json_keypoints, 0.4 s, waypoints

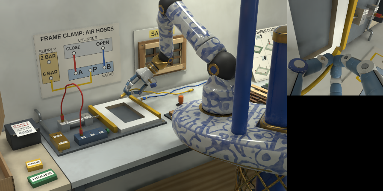R 558 -115 913, 56 55 -62, 58 28 77, 1, tips 0 -11 146, 4 2 145, -8 6 147. Base. Camera -359 1292 1587, 47 -80 -38, -87 -50 -2
{"arm": {"points": [490.9, -181.1, 987.5, 551.9, -118.4, 904.7, 563.9, -112.6, 920.6], "thumb": [0.0, -10.9, 146.3], "index": [4.2, 1.6, 145.0], "middle": [-7.5, 6.1, 146.6]}, "base": [0.0, 0.0, 0.000]}

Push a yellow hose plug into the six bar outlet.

{"arm": {"points": [481.1, -91.0, 1000.0, 543.1, -34.0, 913.9, 551.0, -23.4, 928.9], "thumb": [0.0, -5.8, 143.1], "index": [-0.7, -0.3, 141.8], "middle": [0.4, 0.1, 141.6]}}
